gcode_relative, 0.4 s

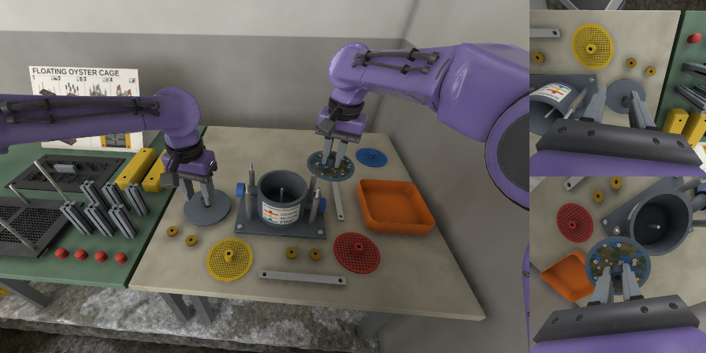R 590 -158 197, 0 1 -100, 40 92 0, 20. L 506 158 152, 0 0 -100, 25 97 0, 40. Base. Camera 133 1 556, 74 1 -68, 1 -100 0

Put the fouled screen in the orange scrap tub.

T1 G91 G1 X2.4 Y-92.6 Z-29.6 A-0.1 B-0.1 C-31.0 S0.0
